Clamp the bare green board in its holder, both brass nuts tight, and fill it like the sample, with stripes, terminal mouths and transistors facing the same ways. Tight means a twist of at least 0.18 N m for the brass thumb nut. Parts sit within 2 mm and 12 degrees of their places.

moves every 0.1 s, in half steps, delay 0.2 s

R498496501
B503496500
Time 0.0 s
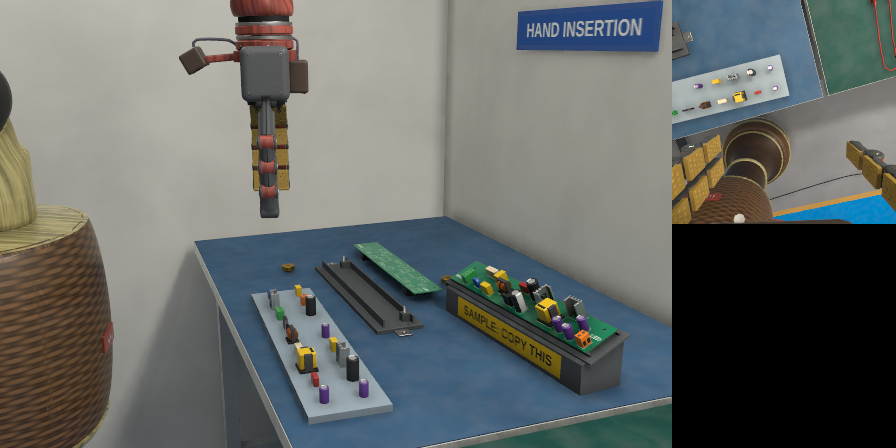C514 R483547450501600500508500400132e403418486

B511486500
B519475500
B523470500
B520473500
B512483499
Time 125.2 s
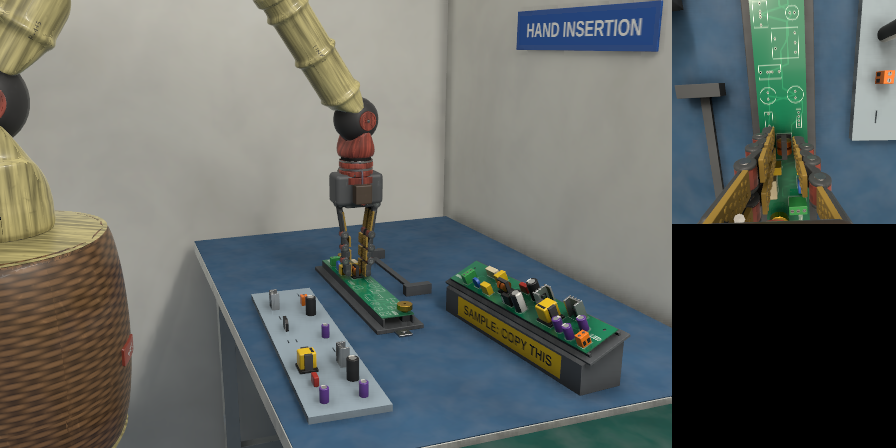C514 R510605572500600500405500470021e451457535

R490462454
R487480422
R482494396
R479500380
R478498378500502500500
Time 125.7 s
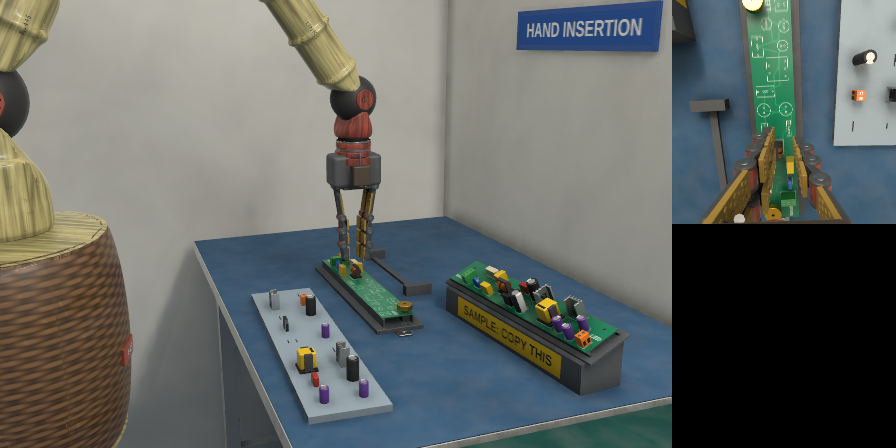C514 R509595563500600500405500470021e447448527

R477500376
R477500376
R477500376498502501500
R479500376
R478500374
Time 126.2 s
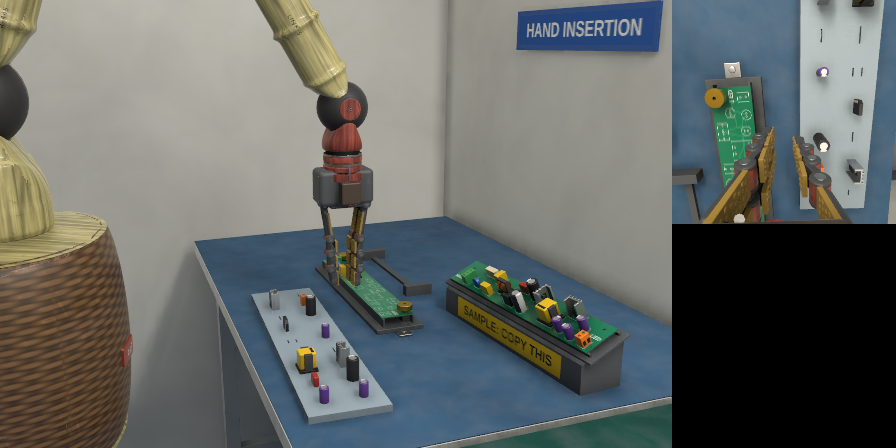C514 R504596530500600501404500471021e445442510

R479500376
R480500377497502499500
R478500378
R480500388
R483500400
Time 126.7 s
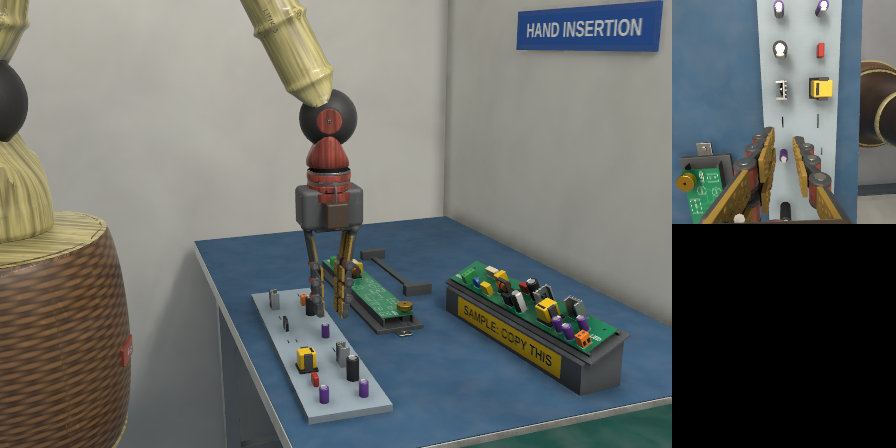C514 R498597496500600501404501473021e443439493

R485502419498502501500
R489506437
R493514459
R497518479
R498512495
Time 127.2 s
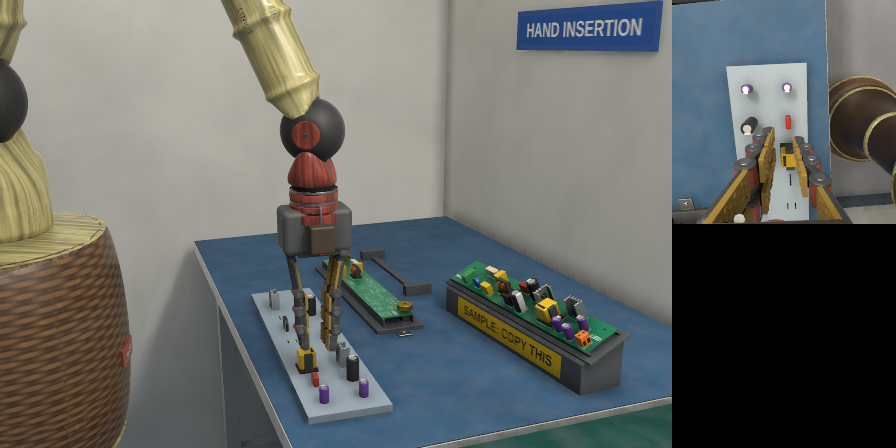C514 R494598471500600501404501474021e441439479

hold
R498496501
hold
hold
hold
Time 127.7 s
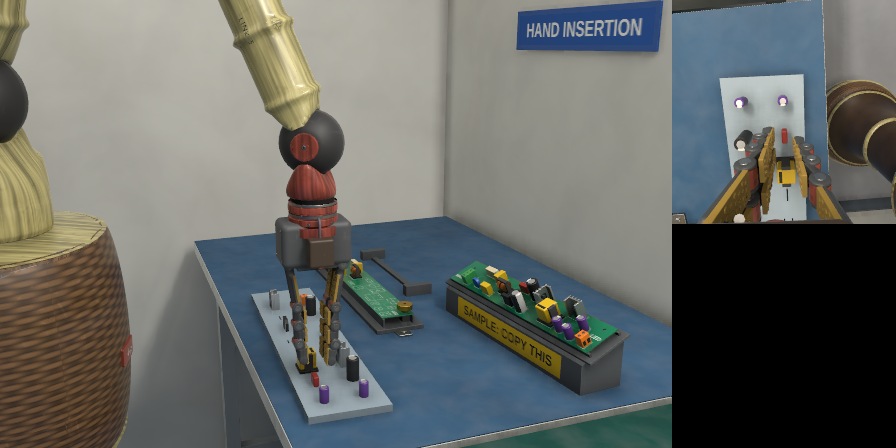C514 R494601469500600500404500474021e443441478

hold
R498496501
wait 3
R498510501
R498522501
R497528499
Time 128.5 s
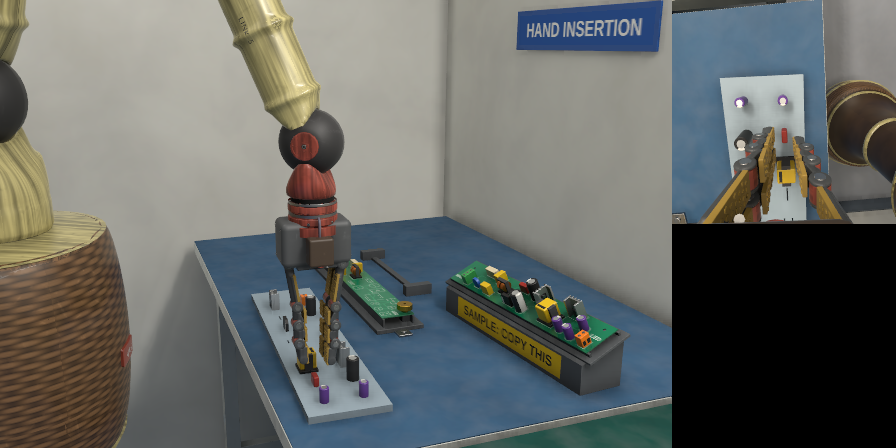C514 R494601469500600500404500474021e443441478

R499526498
R497520499
R496514502500498500479
R498506501
hold
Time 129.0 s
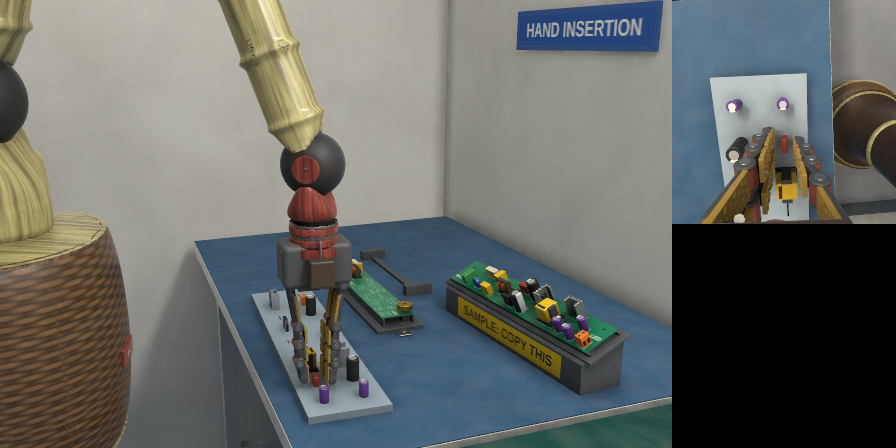C514 R494609469500600500404500474021e447445477

hold
hold
hold
R498498501
hold
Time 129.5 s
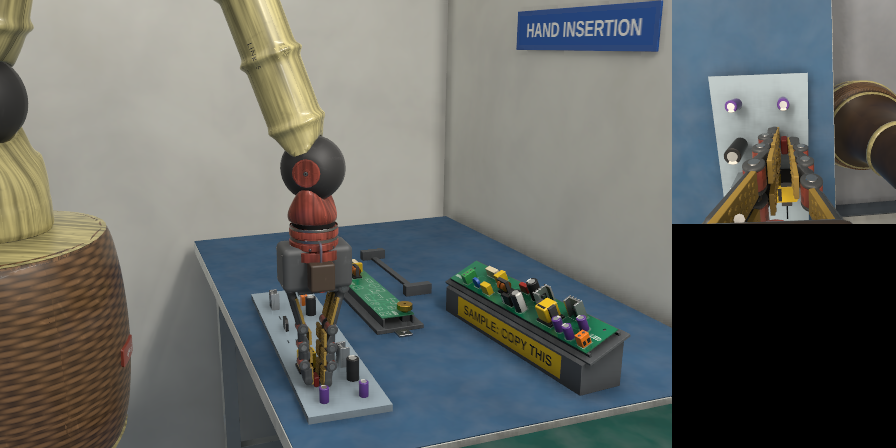C514 R494609469500600500404500473008e448446477

hold
hold
R497496499
R497486499
R498474501
R500456504
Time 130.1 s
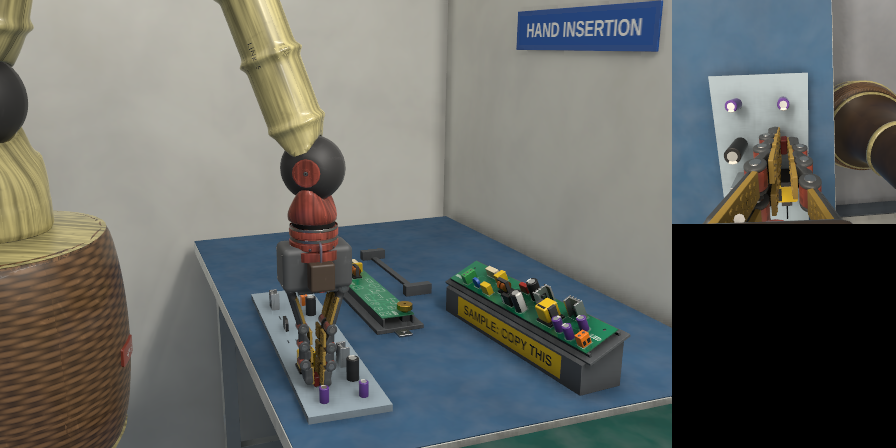C514 R494609469500600500404500473007e448446477

R501444517
R510452552
R519470590
R527488613
R530498620500498500500
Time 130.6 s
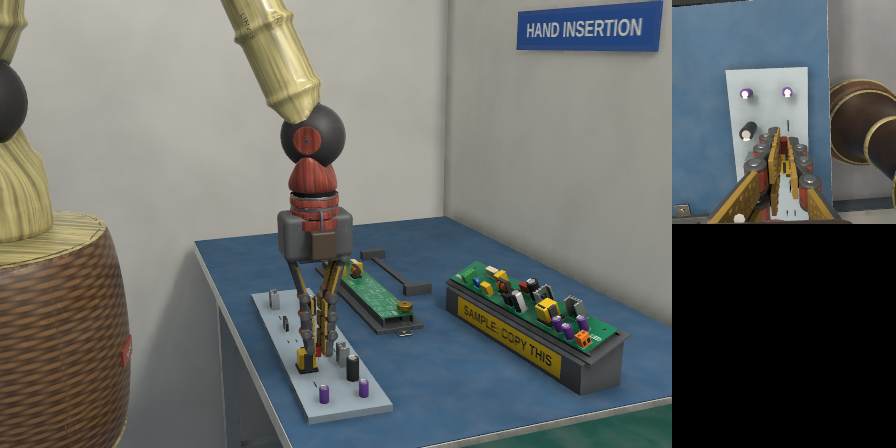C514 R495599474500600500404500473007e442439481

R528502621
R526502620502498499500
R526502620
R526502622504498498500
R526502622
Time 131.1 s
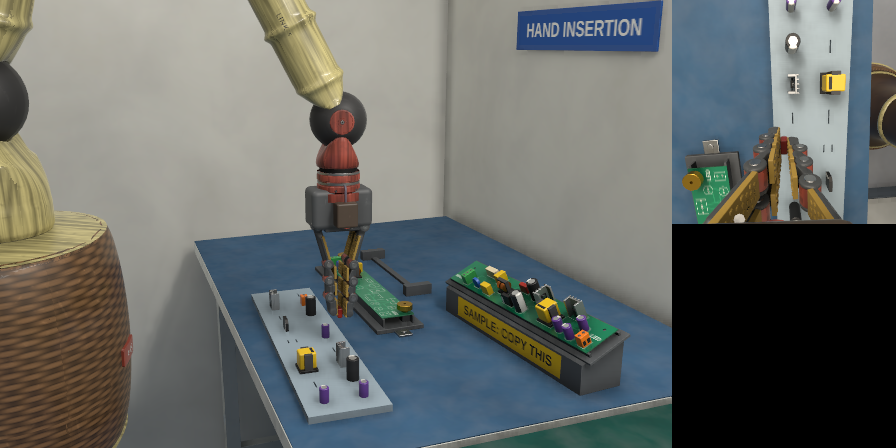C514 R503598506500600498404499472007e446441499

R527502619
R529502618503498501500
R528502617
R524502608504498498500
R521502596
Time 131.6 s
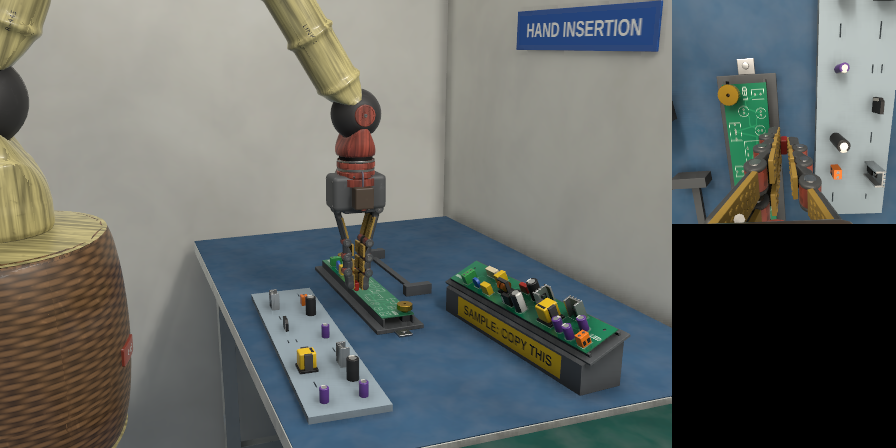C514 R510599539500600499405499470007e449448517

R517502578
R514508560
R510514537
R504516518
R500510504
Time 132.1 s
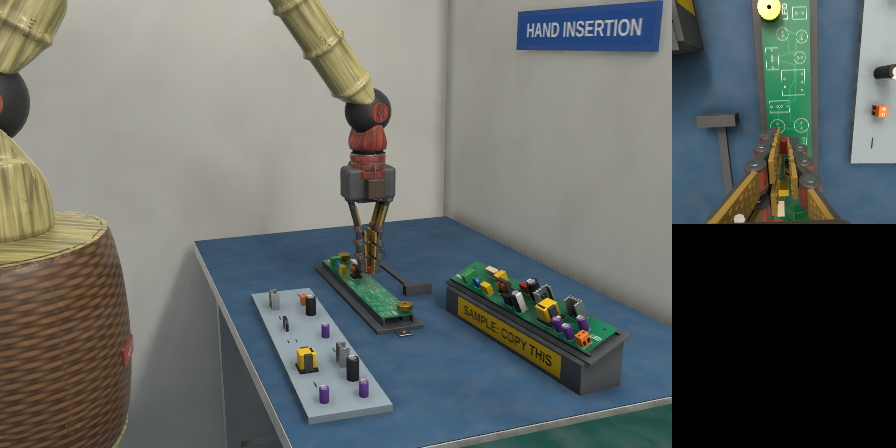C514 R516601564500600500405500469007e452455529

R497500499500498500500
hold
R497498499500500500500
hold
R499502498
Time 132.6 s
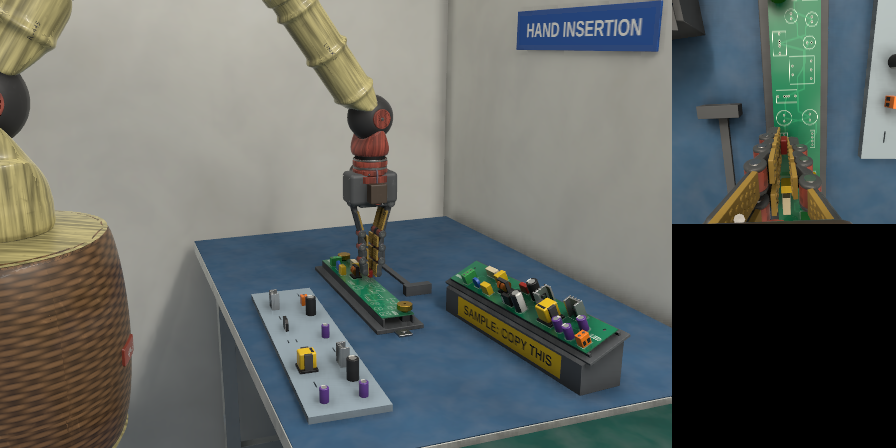C514 R517604566500600500405500469007e453458531

R497504499
R499504498
R501500497
R498496496
R497496497
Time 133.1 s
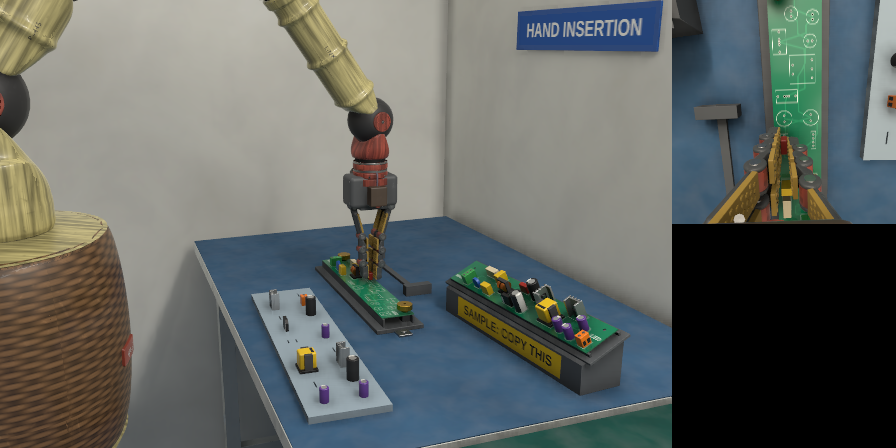C514 R517605567500600500405500469007e454459532

R497500497
R497504499
R500502500
hold
hold
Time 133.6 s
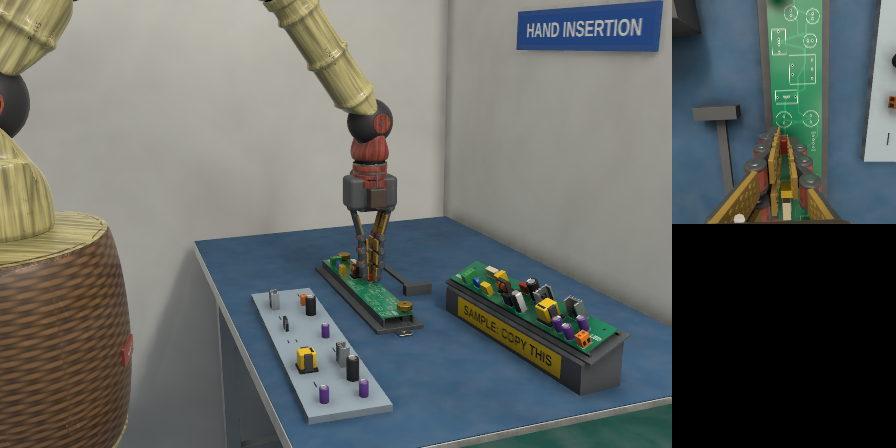C514 R517606566500600500405500469007e454459532

R499502498500500500510
R499502498500500500505
hold
hold
hold
hold
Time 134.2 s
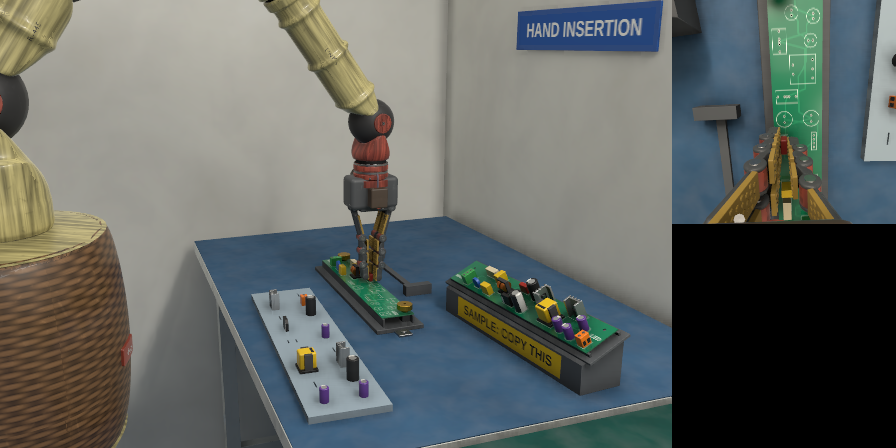C514 R517606566499600500405499469007e455459532

R497492497
R497478497
R496464495501500497517
R487458486
R473464470500502500500
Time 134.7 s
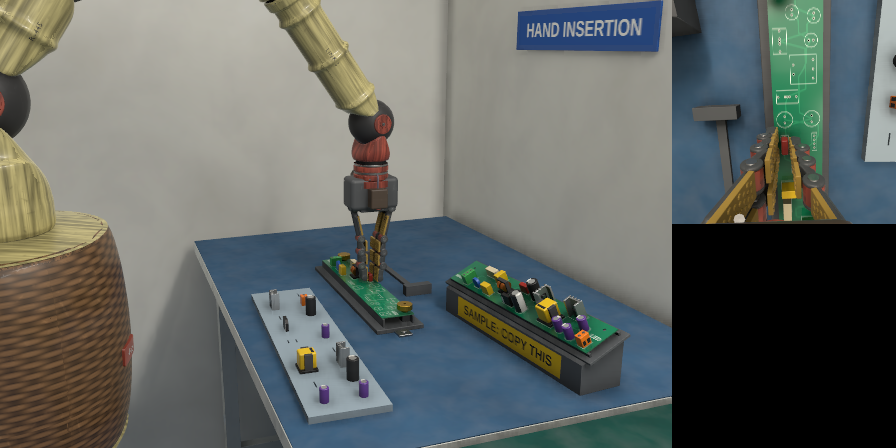C514 R517605566500600500405499469012e454459531

R456476447501506502500
R444486429500508500500
R434492418498510501500
R432492417498512501500
R437494423499510503500
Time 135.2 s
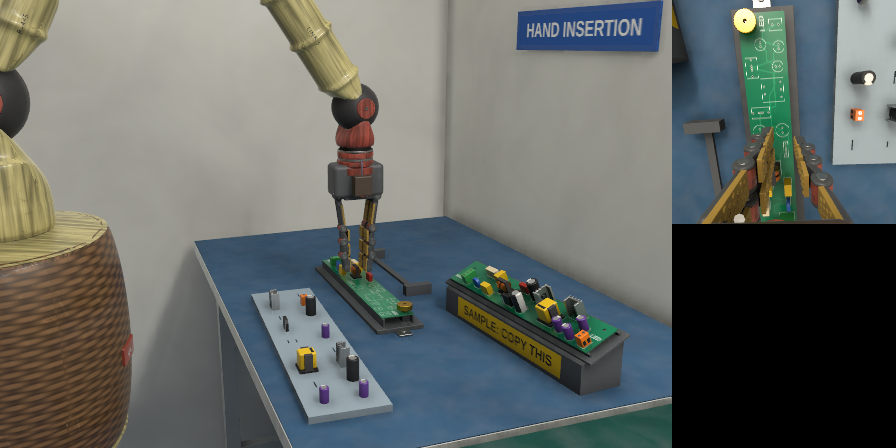C514 R508598556501600500404501472027e447448524

R446496434501508502500
R458500446498506501500
R465506457498504501500
R477512473
R487514486
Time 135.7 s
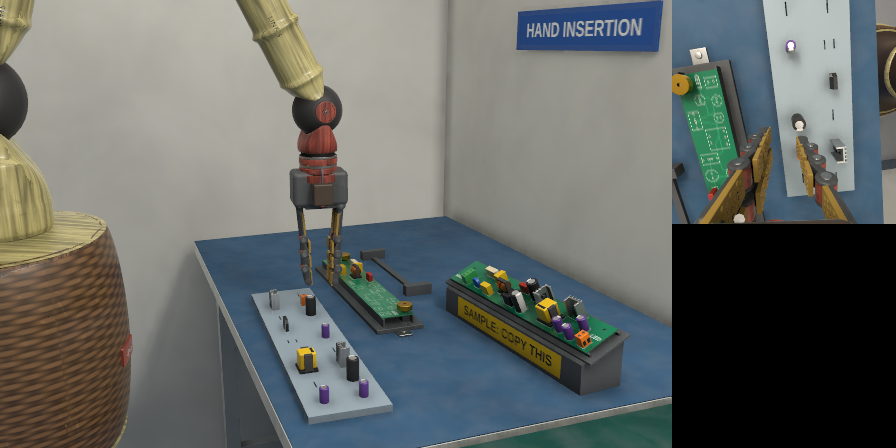C514 R493598537501600500402501481029e440441515

R495508494
hold
hold
hold
hold
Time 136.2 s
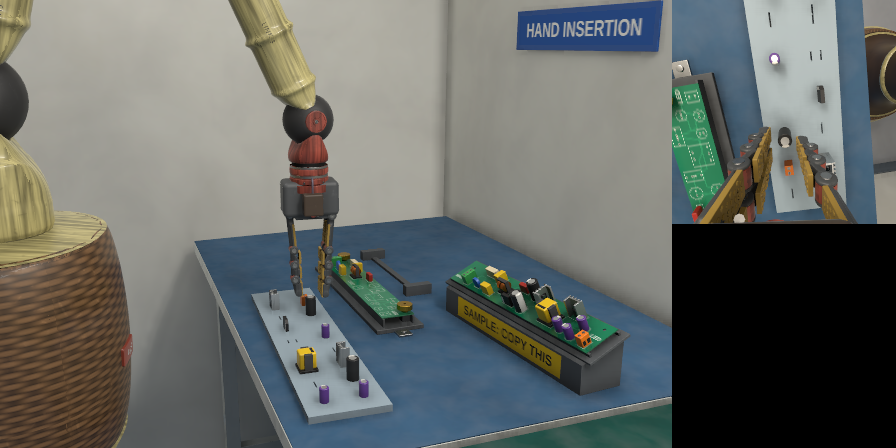C514 R490601533500600500402500481029e440441514

hold
R498496496
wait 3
R497504499500502500500
R497512499
R497516497
R499514498
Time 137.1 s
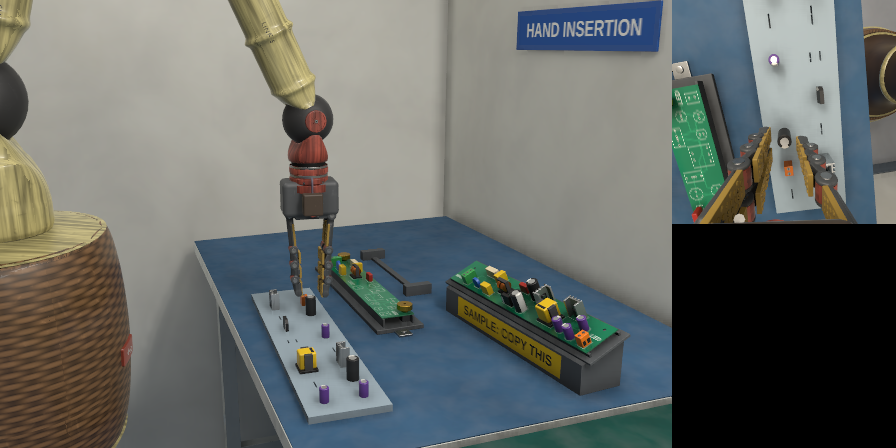C514 R490601533500600500402500482029e440442514

R499510498
R499506498500500500480
hold
hold
R497498497
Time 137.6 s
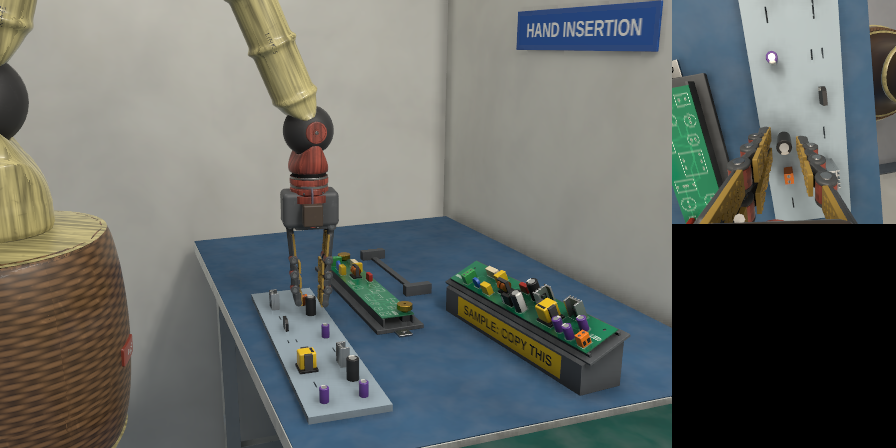C514 R490605533500600500402500482029e443444515

hold
hold
hold
hold
R499494498
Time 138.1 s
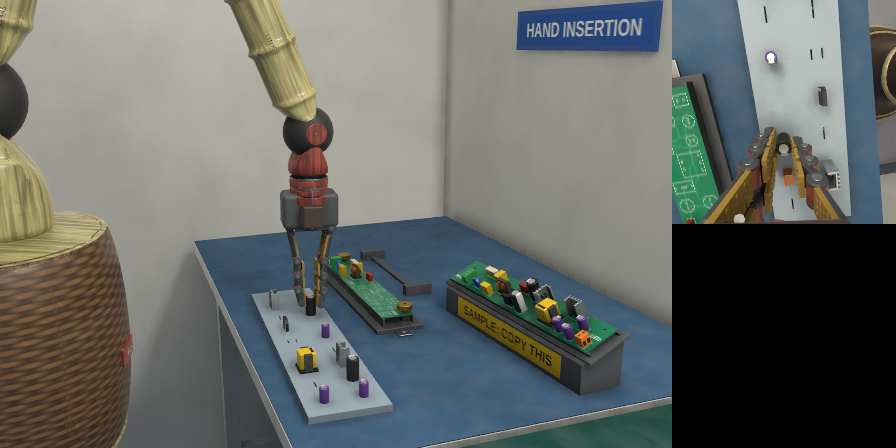C514 R490606533500600500402500482016e443445515

R499486498
R501474502
R515466513
R533464529502498499500
R558474551500496500500
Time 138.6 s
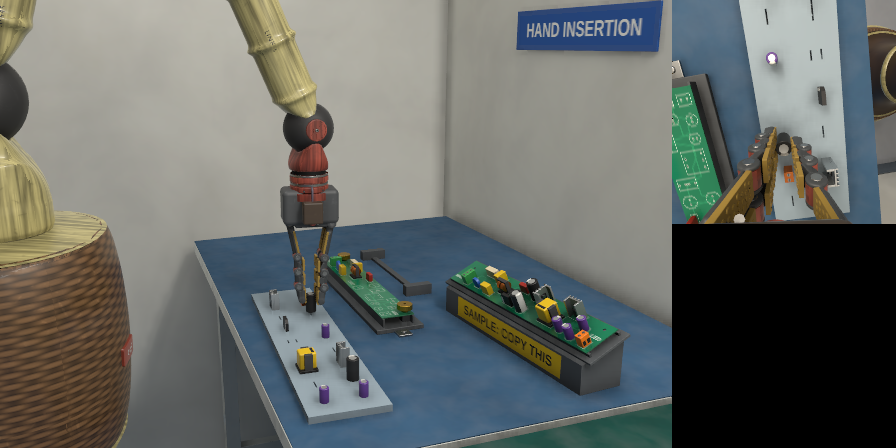C514 R490603533500600500402500482016e442443514

R578484570500496500500
R582492575500496500500
R575492569501496497500
R562492555503496497500
R548496542
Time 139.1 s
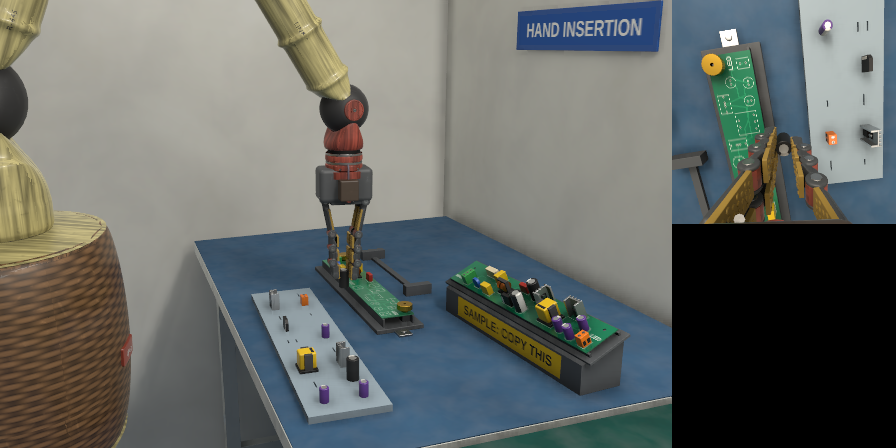C514 R506598548499600499402499479016e447447521

R529506526502498499500
R515514513
R506510504
hold
R497496497
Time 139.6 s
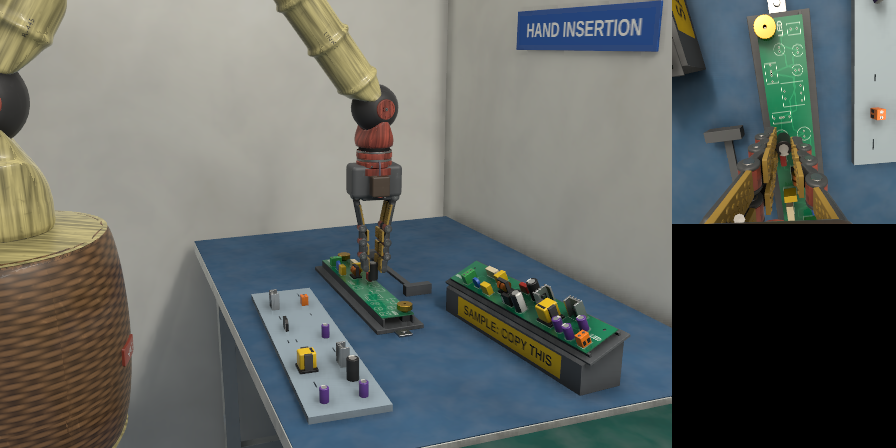C514 R518600559499600500403499477016e453454526

hold
hold
R497502499
R497506499
R499504498
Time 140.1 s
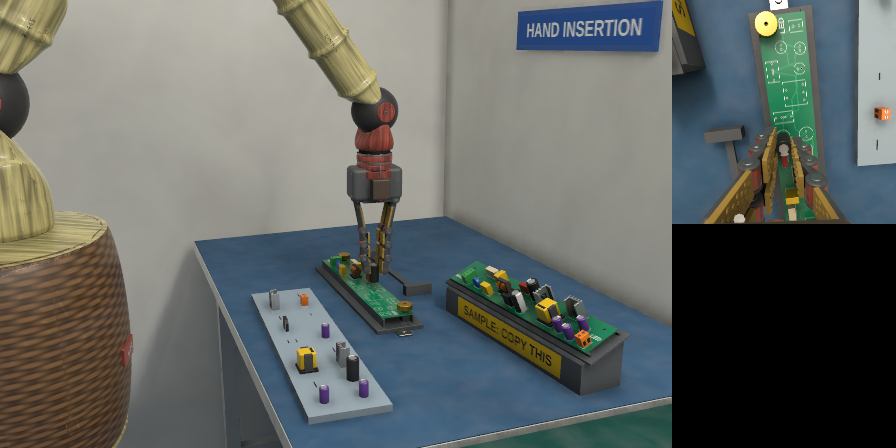C514 R518600559500600500403500477016e453455527

R500500496
R498498496
R495496498
R495500498
R497504499
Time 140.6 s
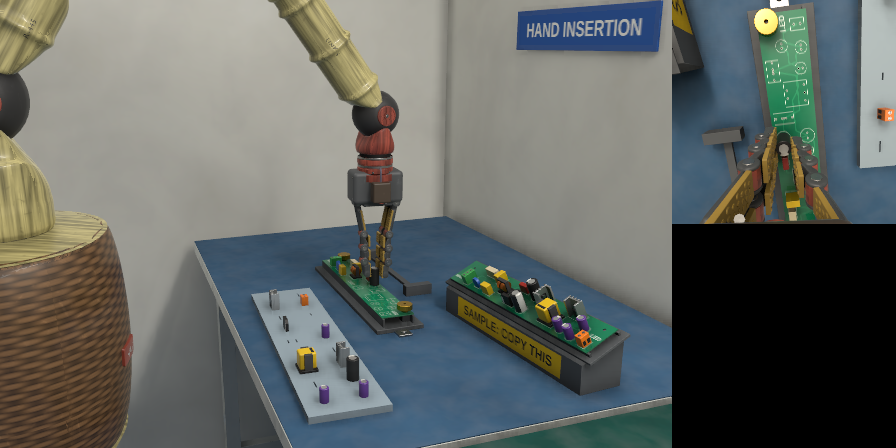C514 R518602559500600500403500477016e454456527

hold
R499500498
hold
hold
R499500498500500500510
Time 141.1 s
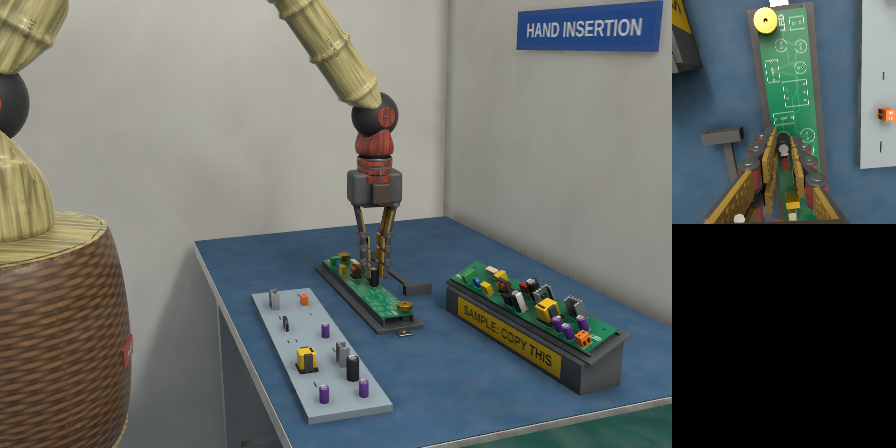C514 R518602559500600500403500477016e454456527

R499500498500500500505
hold
hold
hold
hold
R497482497
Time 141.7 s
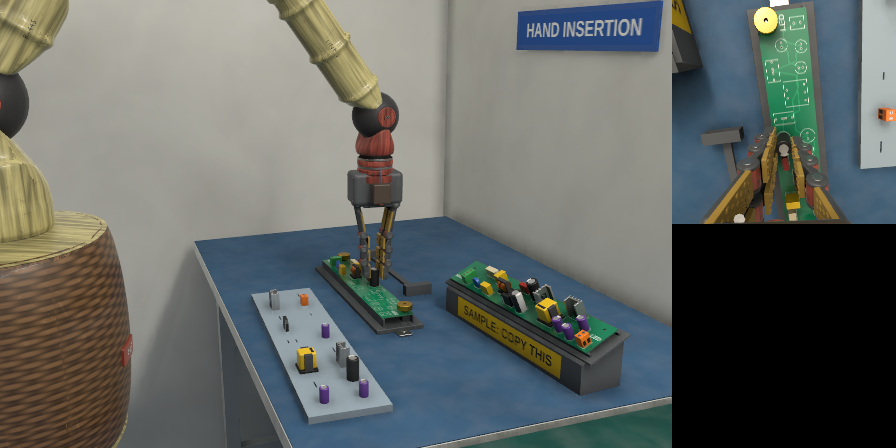C514 R518603559500600500403500477019e454456527

R497462497
R489452494502494499515
R470458487500484500500
R449474479500462500500
R431490474500434500500
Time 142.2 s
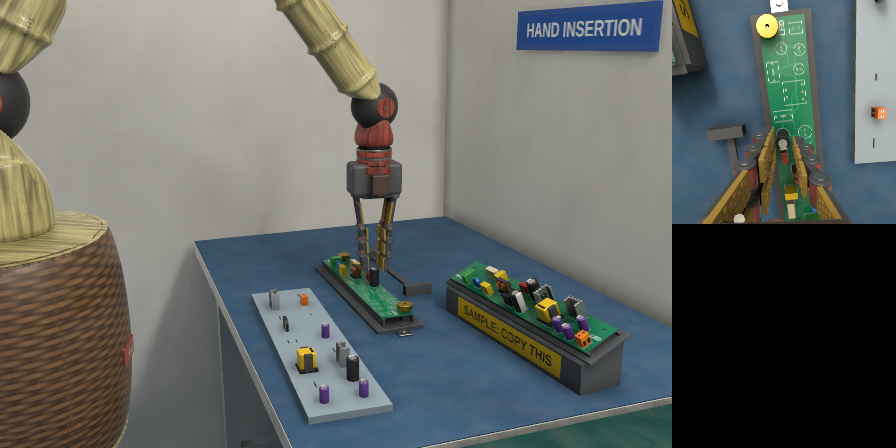C514 R518597559500600500403500475021e451452526

R422500467500416500500
R422504467501410502500
R422504469499410503500
R425502470499410503500
R424502468501410502500
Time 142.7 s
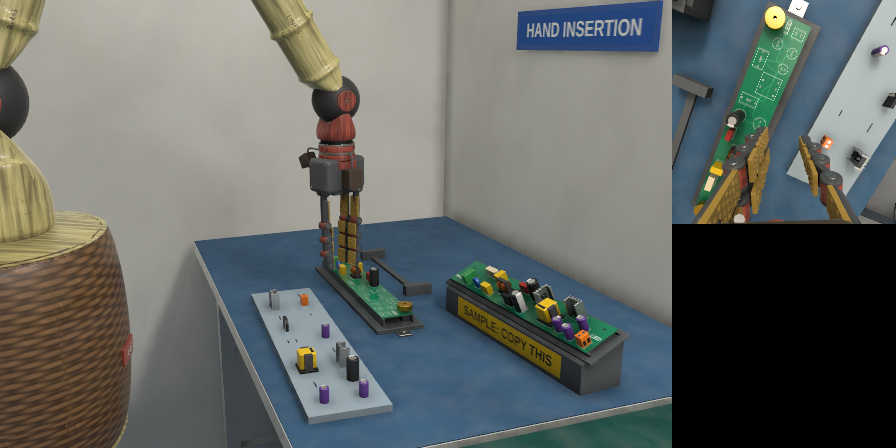C514 R500595552501600500435501424036e441443522

R424502468501412502500
R427506469501424502500
R438508475500442500500
R454514481498462501500
R474516490
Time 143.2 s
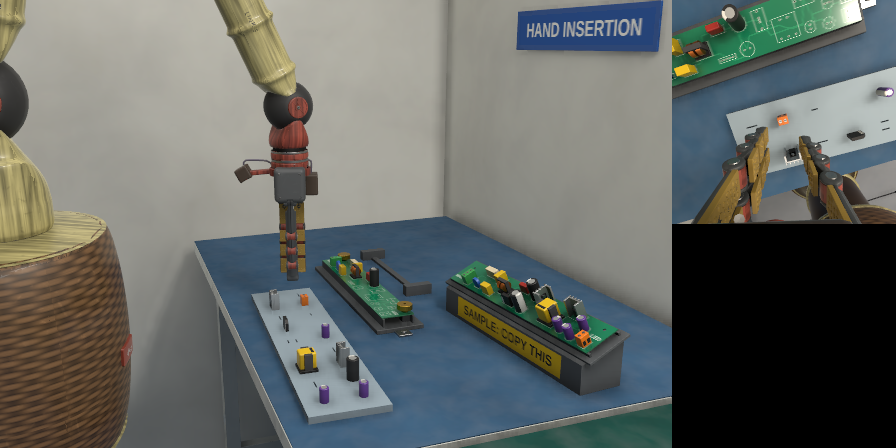C514 R480597544501600500510500400036e432437518

R489514494
R496506495501500502500
R497498497
hold
hold
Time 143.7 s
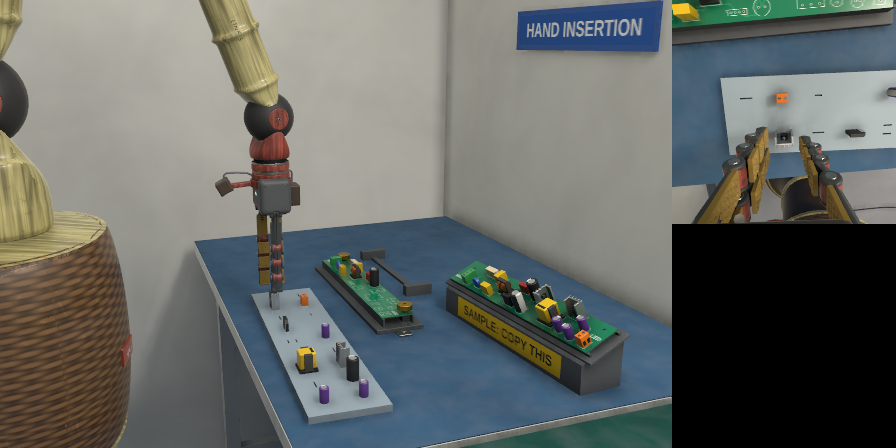C514 R474601542500600500527500404036e432438519

hold
R499506498
R499514498
R497516499
R500514500
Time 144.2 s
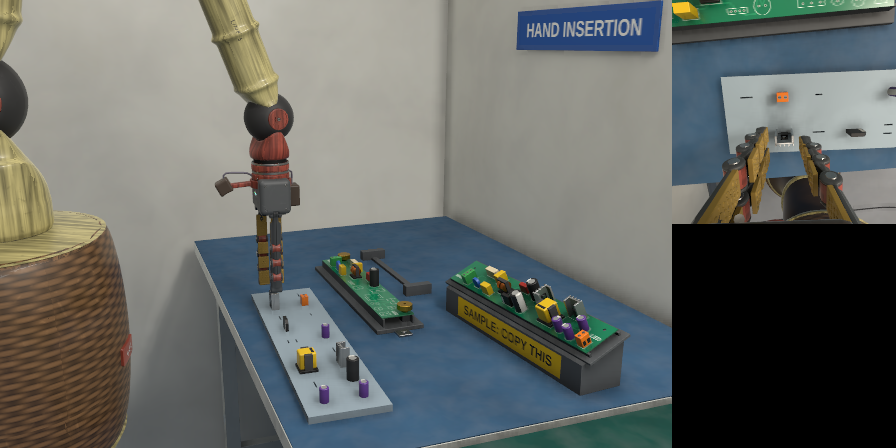C514 R474601542500600500527500404036e432439519

R499510498
R497508497500500500479
hold
hold
R499496498
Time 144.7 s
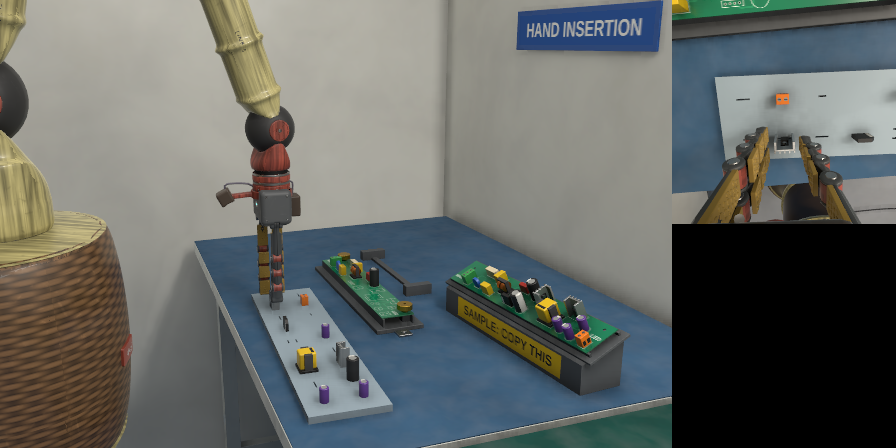C514 R474606542500600500527500404036e435442520

hold
hold
hold
hold
hold
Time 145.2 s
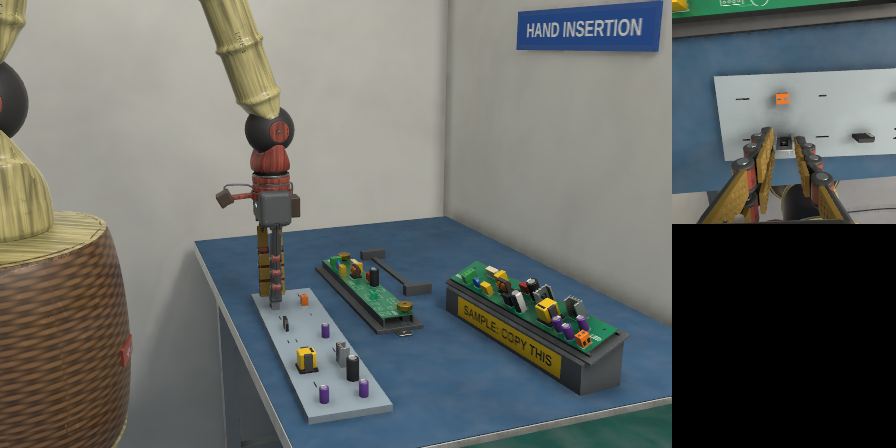C514 R474606542500600500527500404024e435442520

hold
Re510496508
R497486499
R502474499500502500500
R519462503500514500500
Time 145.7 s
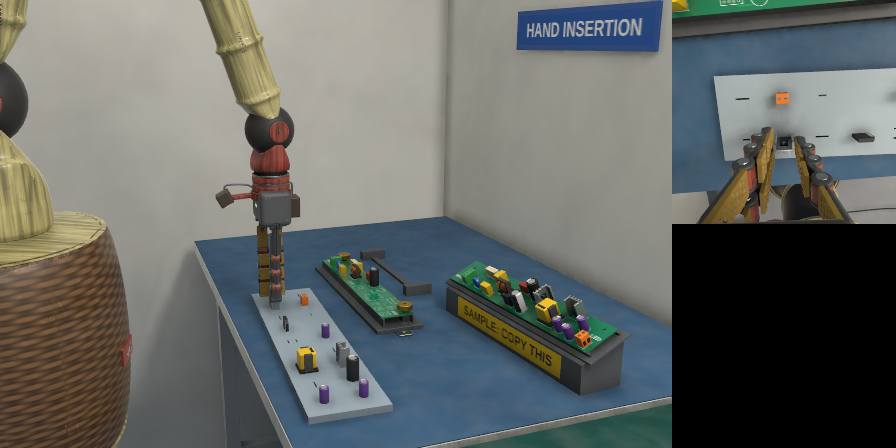C514 R473606542500600500527500404023e435442521

R538458507500530500500
R563464513499558498500
R583472518499584498500
R588476520500594500500
R585476519499596498500
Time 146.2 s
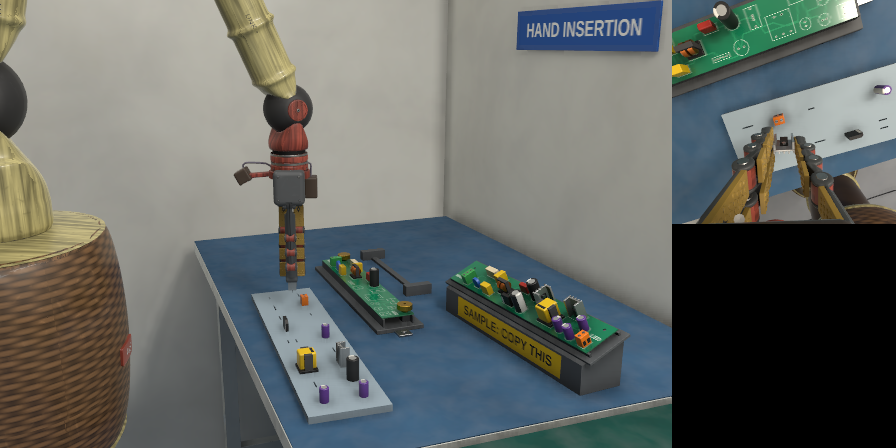C514 R484597544500600500494500400023e434438519

R583476518499598498500
R583476518501598497500
R587482518501590497500
R587494518499578498500
R562520511499546498500
